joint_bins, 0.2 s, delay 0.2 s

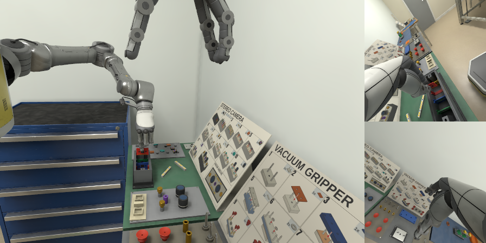R joints 81 84 -39 98 -93 93 -146, 570 -336 498, 0 0 -100, 100 0 0, 104, tips 9 -10 133, 25 112 135, 7 113 135, -11 113 131. L joints 73 68 -86 123 96 -37 -24, 528 151 115, 0 0 -100, -6 100 0, 0, tips 17 -41 135, 18 -54 135, 7 -47 71, -11 -45 63. Torso joints 790. Base. Camera 516 -672 509, 19 93 -32, 98 -19 4

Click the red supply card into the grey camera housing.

128 128 128 128 128 128 128 255 128 128 128 128 128 128 128 128 128 128 128 128 128 126 127 127 125 128 132 0 128 128 128 128 128 128 128 128 128 128 128 128 128 128 128 128
